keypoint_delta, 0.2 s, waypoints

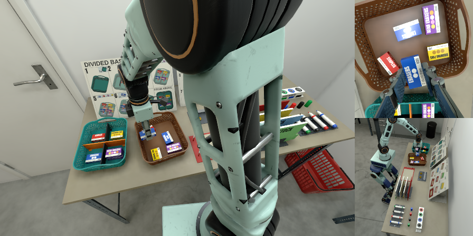R -127 518 377, -1 100 0, 38 1 -92, 35. Base. Camera 616, 0 75 66, 100 0 0

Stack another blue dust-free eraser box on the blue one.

R448480485504500495496500501 B500500500
